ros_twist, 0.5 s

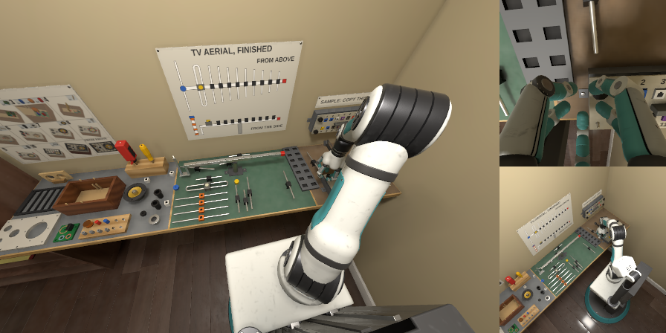R 432 -317 89, 0 0 -100, -86 -50 0, 37, tips 0 -26 146, 25 -8 146, 16 23 147, -16 21 147, -25 -8 147. Base. Camera 17 167 758, 63 -14 -77, -23 -97 0

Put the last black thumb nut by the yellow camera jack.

twist: {linear: {x: 0.007, y: 0.254, z: 0.000}, angular: {x: -0.01, y: 0.00, z: 1.15}}
gripper: {position: 0.024}
thumb: {thumb_x: 0.000, thumb_y: 0.006, thumb_z: -0.003}
index: {index_x: -0.006, index_y: 0.003, index_z: -0.004}
middle: {middle_x: -0.004, middle_y: -0.005, middle_z: -0.004}
ring: {ring_x: 0.003, ring_y: -0.005, ring_z: -0.004}
little: {little_x: 0.006, little_y: 0.003, little_z: -0.004}
cmd_vel: {linear: {x: 0.000, y: 0.000}, angular: {z: 0.000}}
